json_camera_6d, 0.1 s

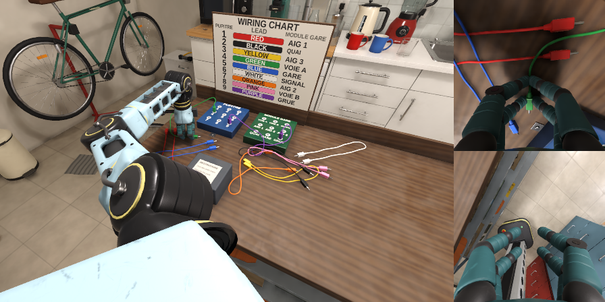R 431 384 83, 0 72 69, 18 68 -71, 25, tips 19 -20 131, 19 20 131, -19 20 131, -19 -20 131. L -154 -61 814, 0 72 70, -1 -70 72, 0, tips 19 5 131, 19 -5 131, -19 -10 130, -19 11 130. Base. Head 66 44. Camera 531, 0 -72 -69
{"right": {"position": [0.431, 0.384, 0.083], "rotation": [0.983, -0.127, 0.133, 0.183, 0.678, -0.712], "gripper": 0.025, "thumb": [0.019, -0.020, 0.131], "index": [0.019, 0.020, 0.131], "middle": [-0.019, 0.020, 0.131], "ring": [-0.019, -0.020, 0.131]}, "left": {"position": [-0.154, -0.061, 0.814], "rotation": [-1.000, 0.010, -0.007, -0.012, -0.696, 0.718], "gripper": 0.000, "thumb": [0.019, 0.005, 0.131], "index": [0.019, -0.005, 0.131], "middle": [-0.019, -0.010, 0.130], "ring": [-0.019, 0.011, 0.130]}, "base": [0.000, 0.000, 0.000], "head": [1.156, 0.760]}

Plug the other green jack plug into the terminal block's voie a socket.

{"right": {"position": [0.431, 0.384, 0.084], "rotation": [0.983, -0.127, 0.132, 0.183, 0.677, -0.713], "gripper": 0.025, "thumb": [0.019, -0.021, 0.131], "index": [0.019, 0.021, 0.130], "middle": [-0.019, 0.021, 0.131], "ring": [-0.019, -0.021, 0.131]}, "left": {"position": [-0.154, -0.067, 0.809], "rotation": [-1.000, 0.016, -0.002, -0.013, -0.694, 0.720], "gripper": 0.000, "thumb": [0.019, -0.021, 0.114], "index": [0.019, 0.030, 0.104], "middle": [-0.019, 0.024, 0.107], "ring": [-0.019, -0.023, 0.107]}, "base": [0.000, 0.000, 0.000], "head": [1.154, 0.760]}
